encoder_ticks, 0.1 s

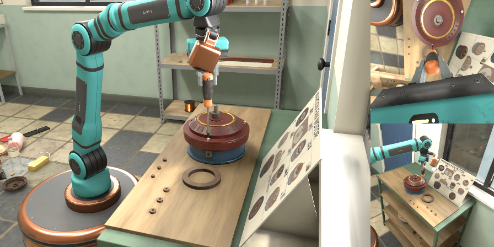R joints 28 11 68 0 101 44, 669 -317 290, 0 0 -100, 95 32 0, 31. Base. Camera 832 -1323 620, -21 89 -41, 98 21 -4
2361,2169,2823,2048,3201,2549,31,0,0,2048

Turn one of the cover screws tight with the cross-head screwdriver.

2363,2166,2828,2047,3194,2166,0,0,0,2048
